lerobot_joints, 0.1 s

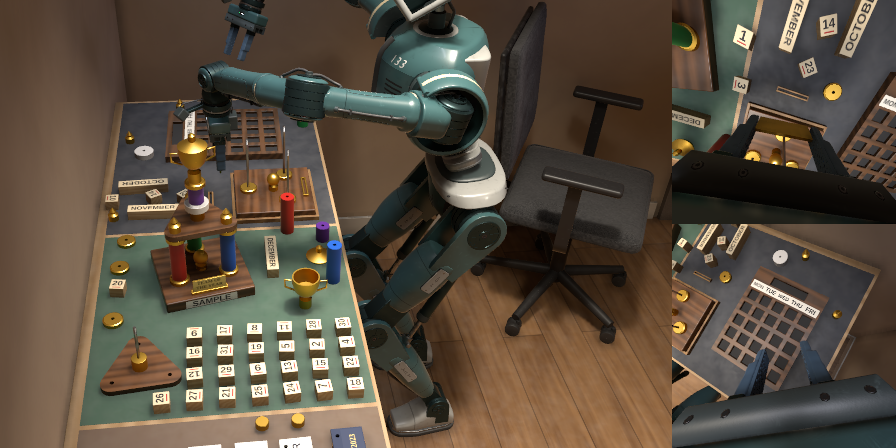R joints 53 82 -42 101 -81 76 -24, 467 -403 205, 36 31 -88, 65 -76 0, 44. L joints 105 9 -113 72 -69 75 63, 525 20 143, 1 0 -100, 9 -100 0, 69. Torso joints 333. Base. Camera 525 1690 1202, -14 -79 -60, -99 14 4
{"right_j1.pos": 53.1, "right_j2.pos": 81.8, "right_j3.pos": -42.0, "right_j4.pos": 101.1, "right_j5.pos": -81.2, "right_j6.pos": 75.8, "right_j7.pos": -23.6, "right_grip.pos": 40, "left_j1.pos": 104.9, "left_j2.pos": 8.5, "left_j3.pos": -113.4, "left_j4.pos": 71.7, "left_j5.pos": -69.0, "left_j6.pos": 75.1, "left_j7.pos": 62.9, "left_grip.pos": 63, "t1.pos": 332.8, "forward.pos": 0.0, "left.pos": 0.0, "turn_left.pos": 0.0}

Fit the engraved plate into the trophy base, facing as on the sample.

{"right_j1.pos": 53.1, "right_j2.pos": 81.9, "right_j3.pos": -42.0, "right_j4.pos": 101.2, "right_j5.pos": -81.2, "right_j6.pos": 75.8, "right_j7.pos": -23.5, "right_grip.pos": 40, "left_j1.pos": 110.7, "left_j2.pos": 12.0, "left_j3.pos": -111.5, "left_j4.pos": 78.5, "left_j5.pos": -66.3, "left_j6.pos": 78.8, "left_j7.pos": 69.7, "left_grip.pos": 53, "t1.pos": 332.8, "forward.pos": 0.0, "left.pos": 0.0, "turn_left.pos": 0.0}
